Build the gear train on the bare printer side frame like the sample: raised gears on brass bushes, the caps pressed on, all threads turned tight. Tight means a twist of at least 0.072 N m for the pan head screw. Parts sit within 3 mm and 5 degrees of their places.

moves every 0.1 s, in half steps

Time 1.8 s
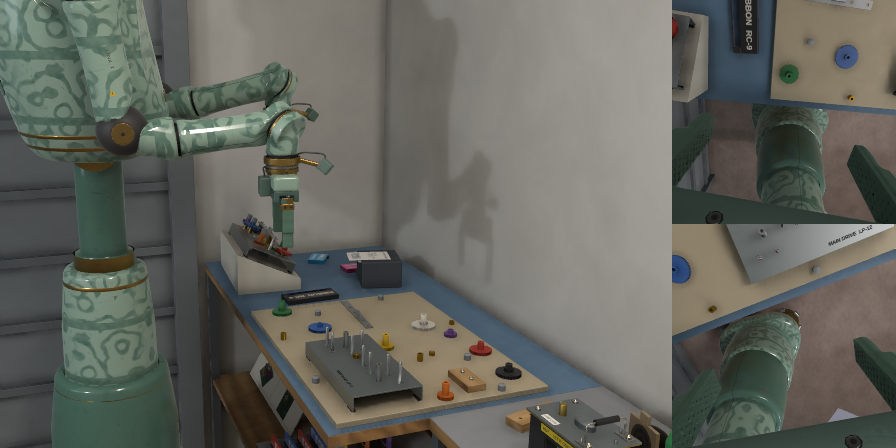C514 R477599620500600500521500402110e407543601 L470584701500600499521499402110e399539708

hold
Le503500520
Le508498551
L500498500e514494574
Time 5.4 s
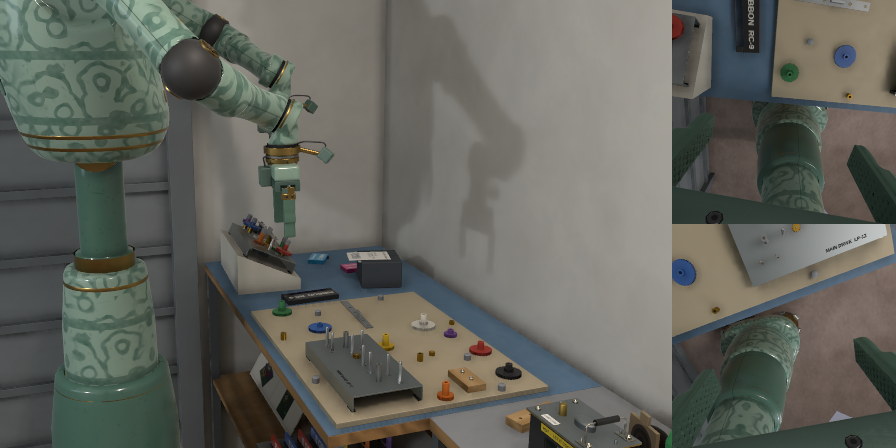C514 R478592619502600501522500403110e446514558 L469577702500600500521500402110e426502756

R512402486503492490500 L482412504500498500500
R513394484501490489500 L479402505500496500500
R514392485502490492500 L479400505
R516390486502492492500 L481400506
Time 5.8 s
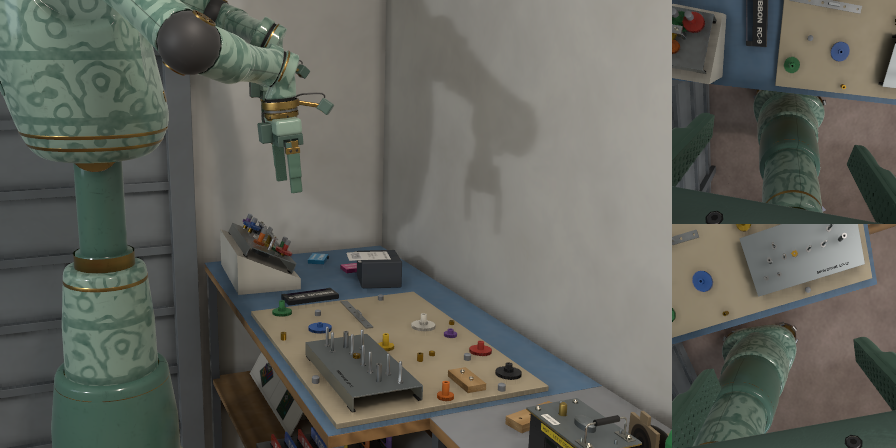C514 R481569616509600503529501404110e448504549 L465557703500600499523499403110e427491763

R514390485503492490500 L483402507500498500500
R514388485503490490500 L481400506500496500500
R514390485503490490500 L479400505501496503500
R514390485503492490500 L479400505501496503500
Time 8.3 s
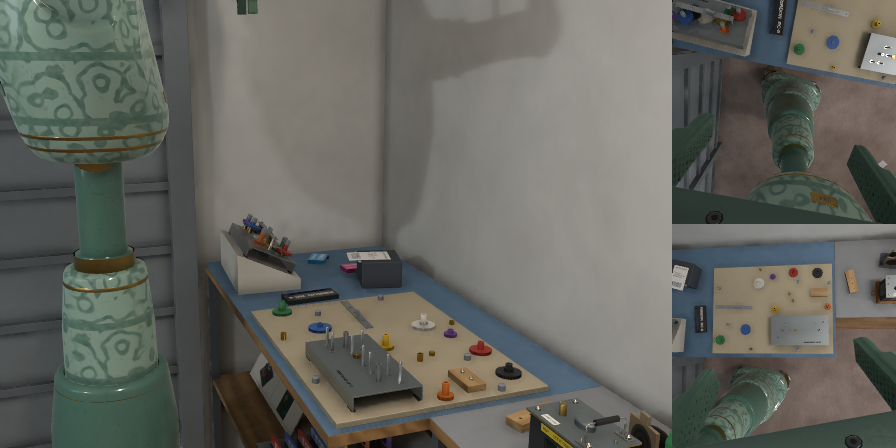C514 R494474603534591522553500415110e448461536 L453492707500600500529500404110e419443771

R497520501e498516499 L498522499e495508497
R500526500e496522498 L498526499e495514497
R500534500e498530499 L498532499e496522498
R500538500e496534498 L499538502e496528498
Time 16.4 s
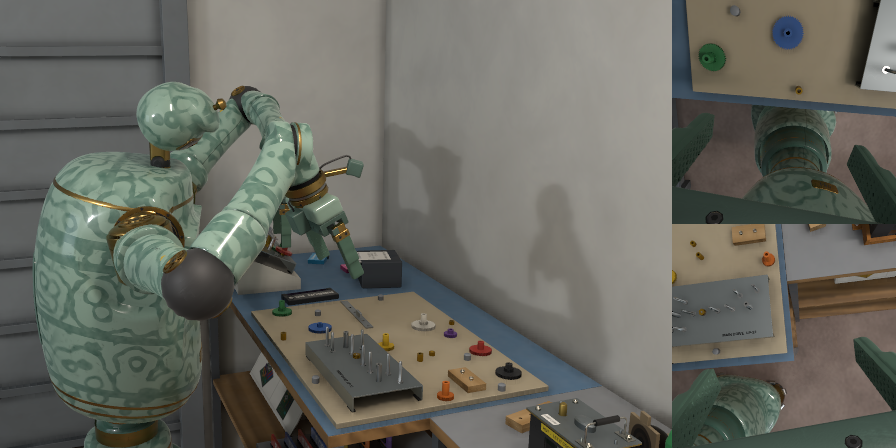C514 R505593554537591518544500410110e458579487 L475612661500600500520500402110e452544729

B516434477
R498500499 B516436477
B515441479
B513447481
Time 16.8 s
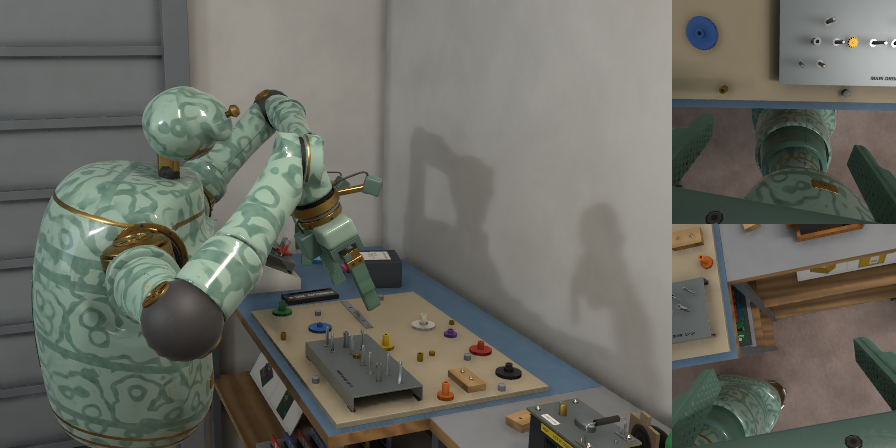C514 R510593519538591516538501407110e459579456 L488611629500600501513501401110e469544698

B511454483
B510462486
B508471490
B505481494
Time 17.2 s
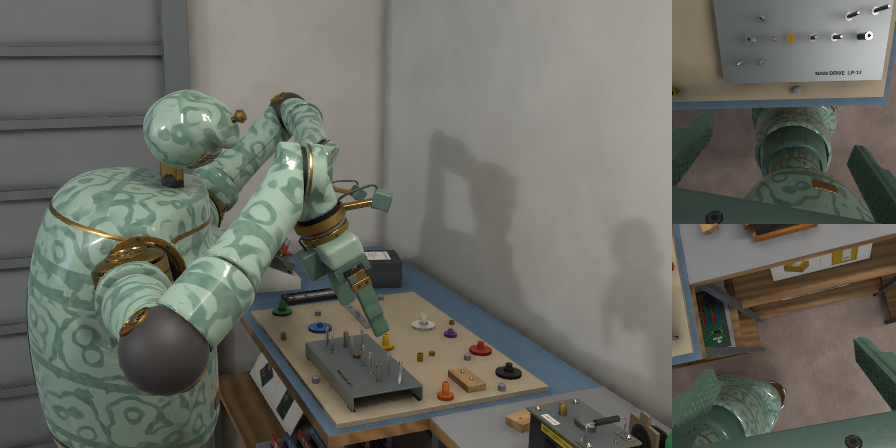C514 R512594498538591514534501406110e458579437 L494611608500600501509501400110e478544679

hold
hold
hold
hold
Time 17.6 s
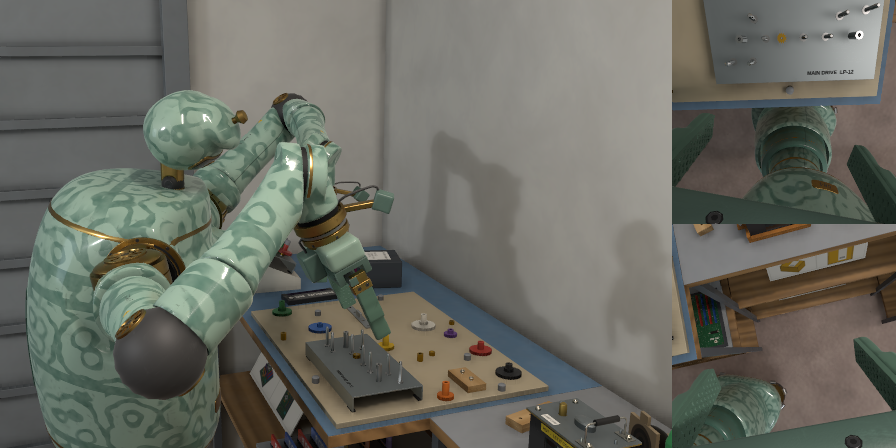C514 R512593497538591514533500406110e458579435 L495612607500600500508500400110e479544676

hold
hold
hold
L520512510500500500460
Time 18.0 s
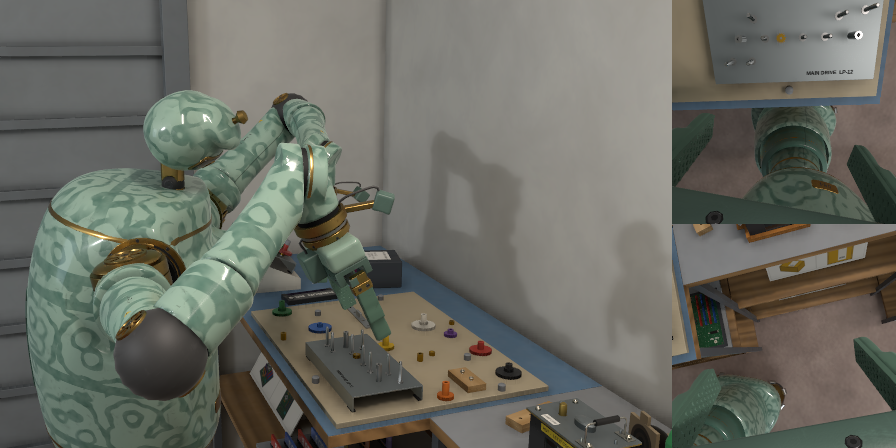C514 R512593496538591514533500406110e458579435 L495612607500600500508500400110e479544676

L543526517500500500460
L562538527500500500460
L575544533500500500460
L582546537500500500467
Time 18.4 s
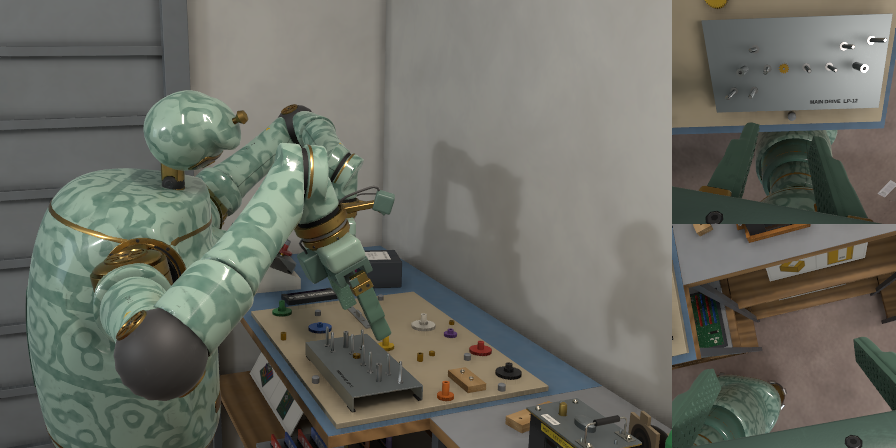C514 R512593497538591514533500406110e458579435 L507619612500600500508500400030e483552679

L583546535
L583548535
L580552536
L577556534
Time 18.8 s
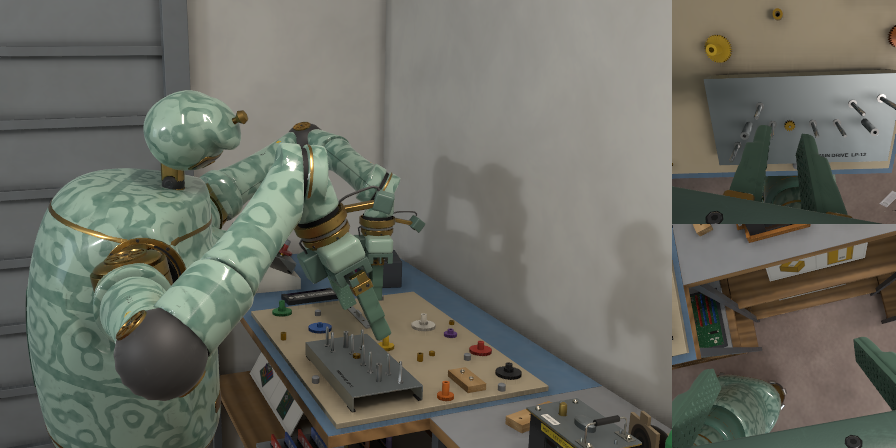C514 R512593496538591514533500406110e458579435 L525630620499600500508500400022e487562681

L576560532
L571566529
L565570526
L554570523
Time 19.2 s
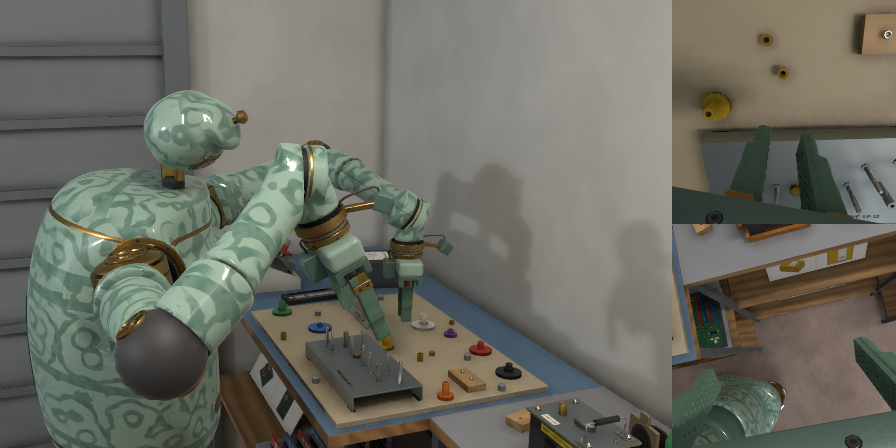C514 R512593497538591514533500406110e458579435 L540644626499600500508500400022e492572679

L540566518
L526552511
L515538505
L508520502
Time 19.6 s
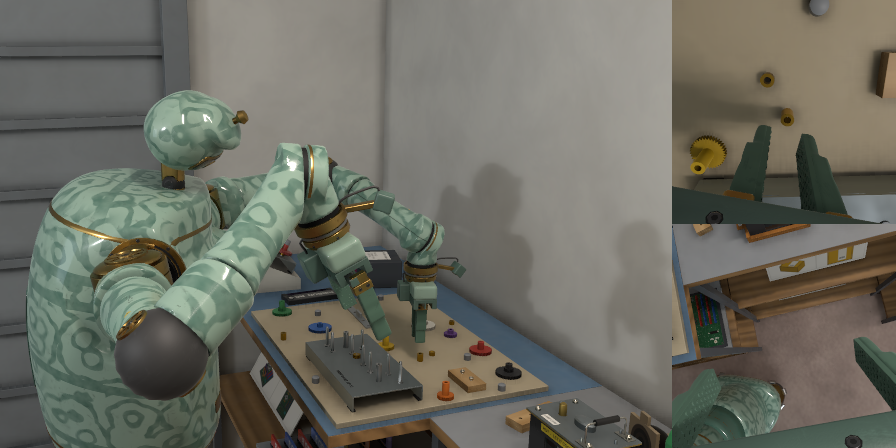C514 R512593497538591514533500406110e458579435 L546656629499600500508500400022e495579677

hold
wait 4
L498498499
hold
hold
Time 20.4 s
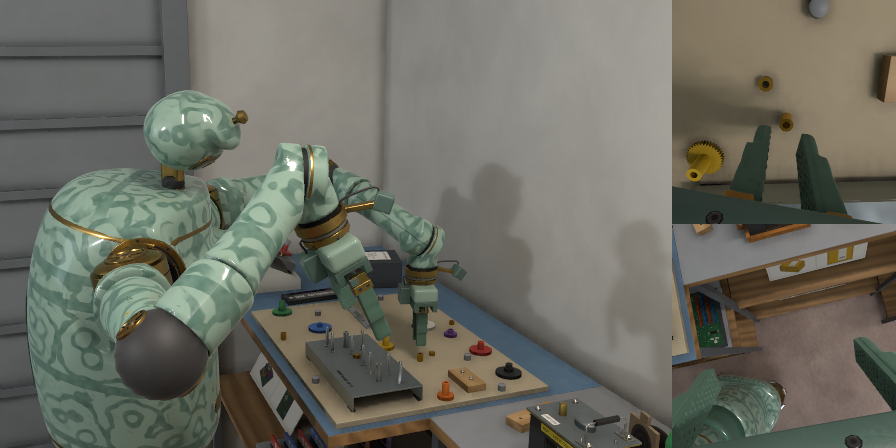C514 R512593497538591514533500406110e458579435 L546657629500600500508500400022e496580677

hold
L503516499
L505532498
L503538499
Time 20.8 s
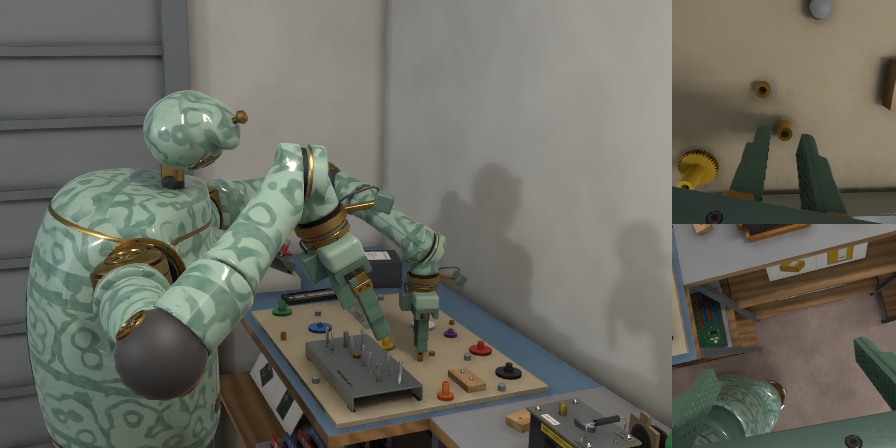C514 R512593497538591514533500406110e458579435 L547661629500600500508500400022e496582676

L500532500
L498522499
L498512499
hold
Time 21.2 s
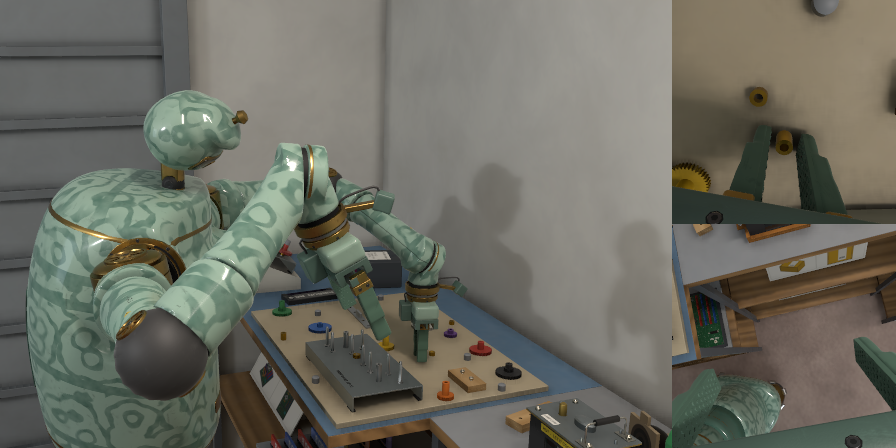C514 R512593497538591514533500406110e458579435 L547665629500600500508500400022e497584675

hold
L500498500500500500477
hold
hold
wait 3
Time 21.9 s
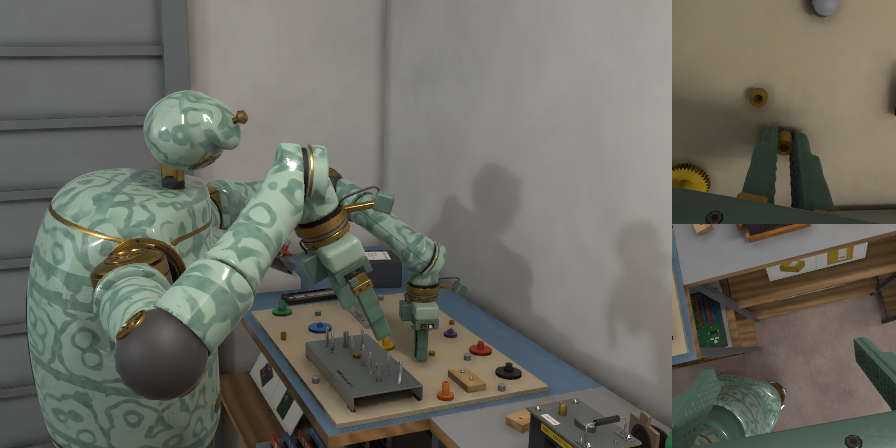C514 R512593497538591514533500406110e458579435 L547665629500600500508500400011e497585675

L499486502
L498470499
L494456495
L491446487
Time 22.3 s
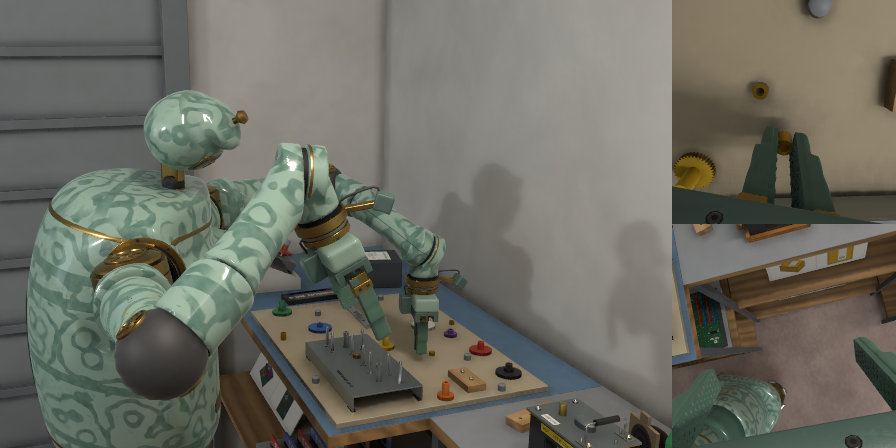C514 R512593497538591514533500406110e458579435 L547660628500600500508500400011e496582676

L483434471
L473428455
L463436441500500500500
L457452431e506454474
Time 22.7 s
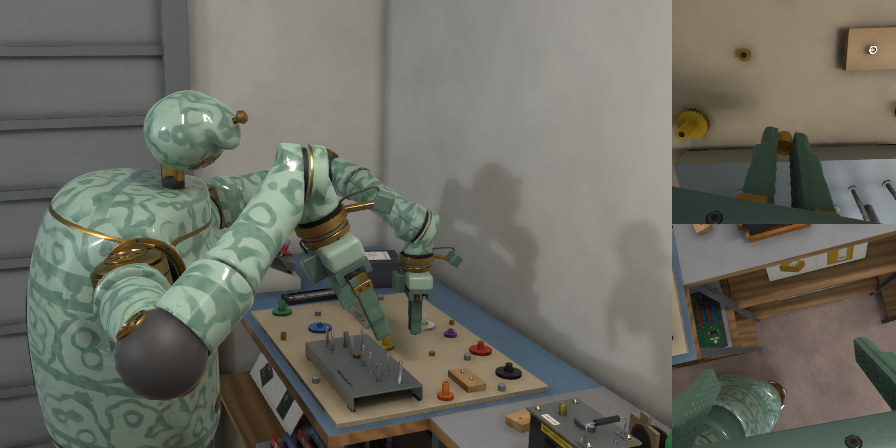C514 R512593497538591514533500406110e458579435 L541646620500600500508500400011e496573674

L453470425
L450484421
L453498425
L461506435
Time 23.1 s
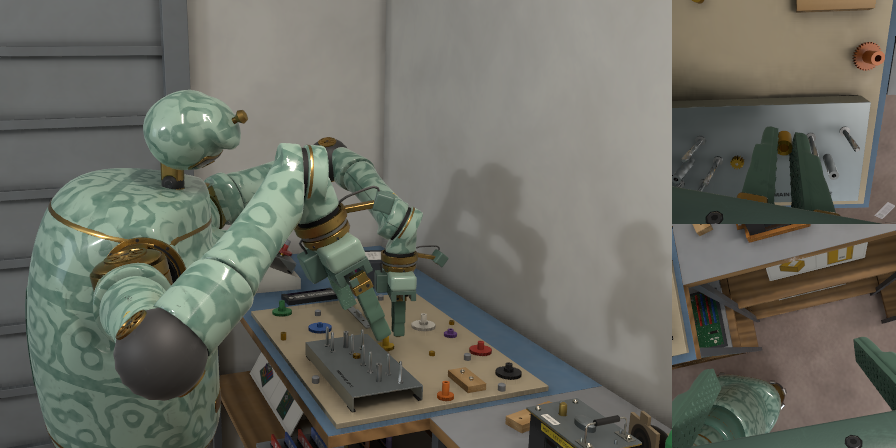C514 R512593496538591514533500406110e458579435 L532642603500600501508501400011e500567665

L471512452
L479512467
L488508483
hold
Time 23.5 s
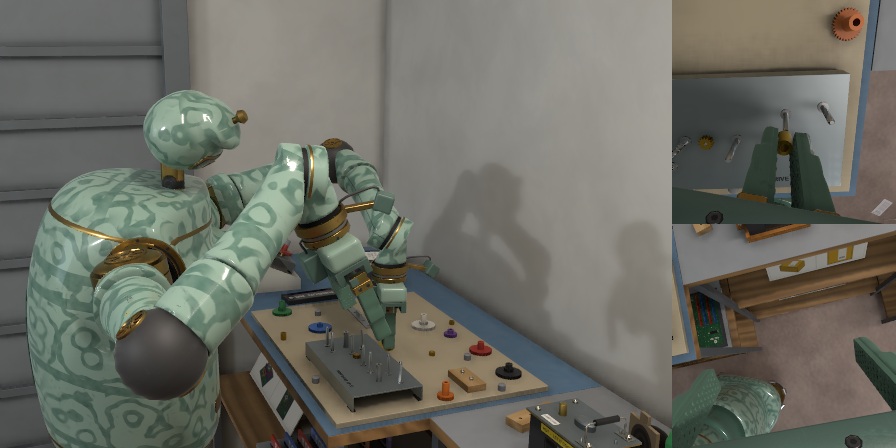C514 R512593496538591514533500406110e458579435 L527644596500600500508500400011e503567660

L500500500
hold
hold
L500504500
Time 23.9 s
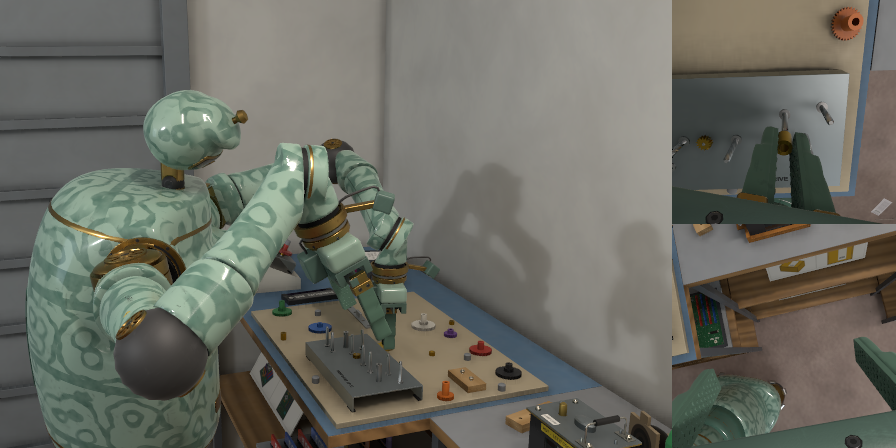C514 R512593496538591514533500406110e458579435 L527645595500600500508500400011e503567660

L500508500
L500510500
L500510500
L500510500
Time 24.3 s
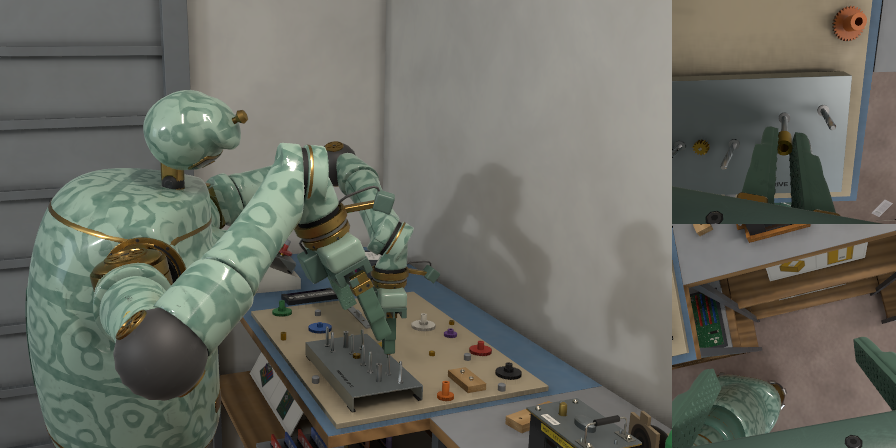C514 R512593496538591514533500406110e458579435 L527647595500600500508500400011e503568660

L500510500
L500512500
L500512500
L498510499
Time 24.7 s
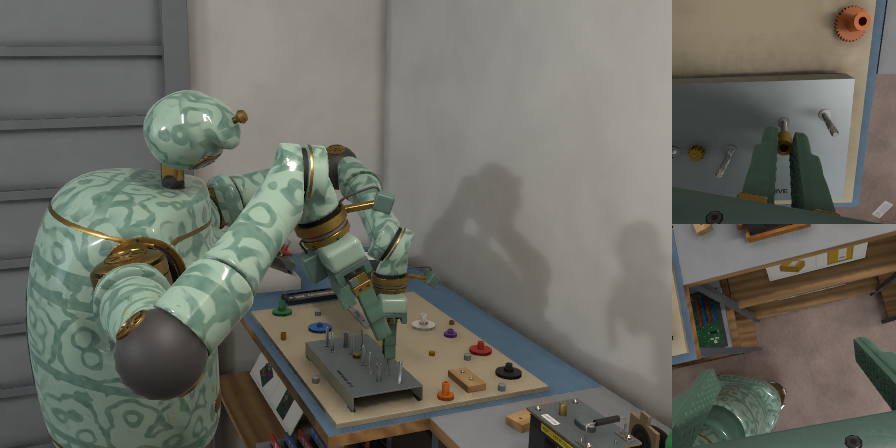C514 R512593497538591514533500406110e458579435 L528650595500600500508500400011e504570659

L497510501
L499510502
L500510500
L500510500
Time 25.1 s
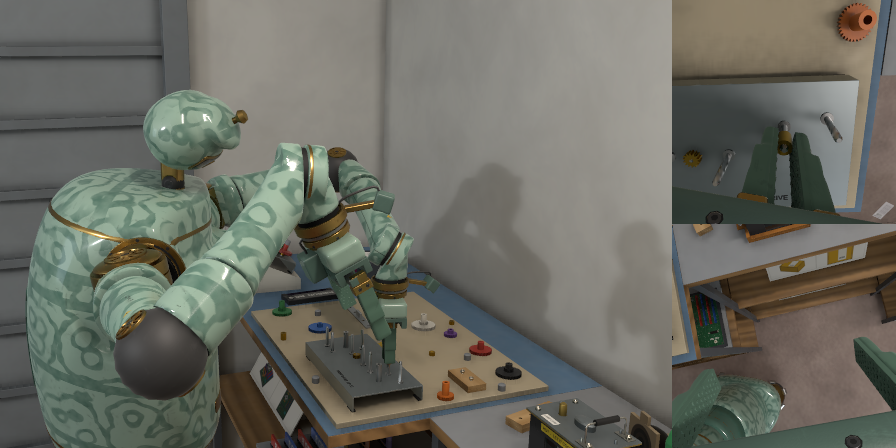C514 R512593497538591514533500406110e458579435 L528652595500600500508500400011e504571659

L498512499
L498512499
L500510500
L499510502
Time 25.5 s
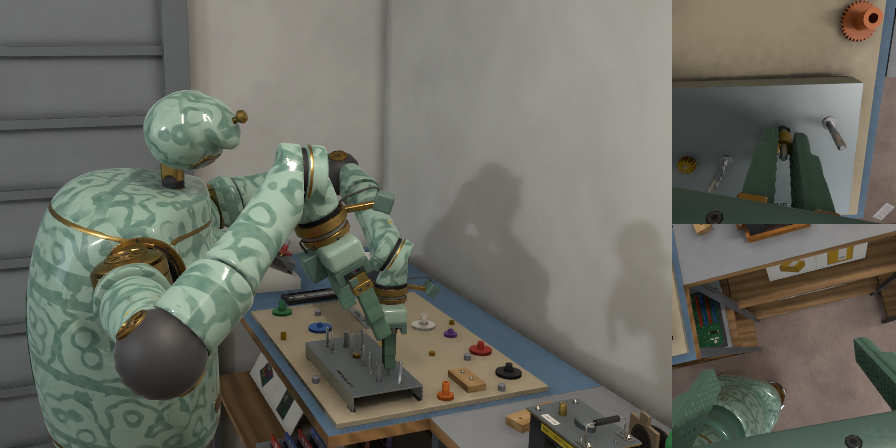C514 R512593497538591514533500406110e458579435 L528655595500600500508500400011e505573659

L499510502
L498510499
L498506499
L500504500500500500510
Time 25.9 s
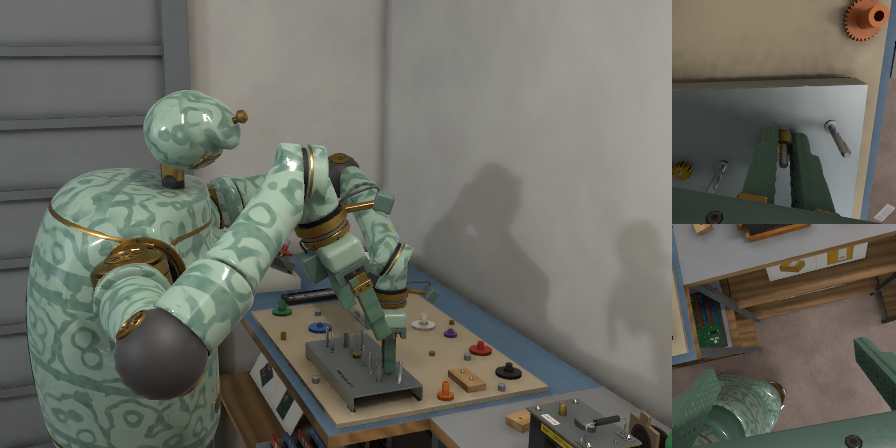C514 R512593496538591514533500406110e458579435 L527657595500600500508500400014e505574659

L499500502500500500507
hold
hold
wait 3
L500464500
